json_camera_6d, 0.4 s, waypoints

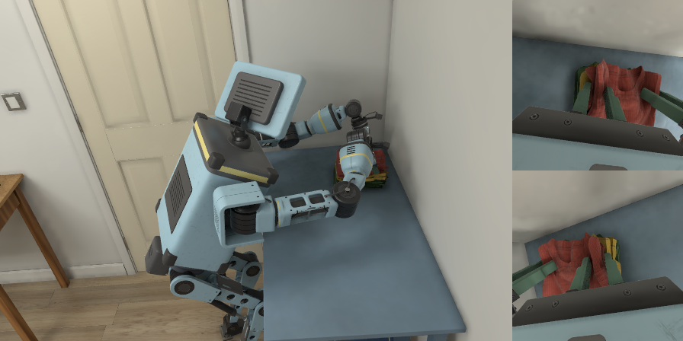R 490 -10 1787, 50 53 68, 4 77 -63, 26. L 502 -81 1887, 42 88 21, -25 34 -91, 26. Base. Camera 1157, -11 -81 -57
{"right": {"position": [0.490, -0.010, 1.787], "rotation": [0.864, -0.342, -0.370, 0.037, 0.775, -0.631], "gripper": 0.026}, "left": {"position": [0.502, -0.081, 1.887], "rotation": [0.871, -0.333, -0.361, -0.248, 0.336, -0.909], "gripper": 0.026}, "base": [0.000, 0.000, 0.000]}

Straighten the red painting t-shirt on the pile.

{"right": {"position": [0.487, -0.005, 1.769], "rotation": [0.866, -0.340, -0.367, 0.036, 0.774, -0.632], "gripper": 0.037}, "left": {"position": [0.503, -0.097, 1.899], "rotation": [0.866, -0.336, -0.371, -0.258, 0.336, -0.906], "gripper": 0.038}, "base": [0.000, 0.000, 0.000]}
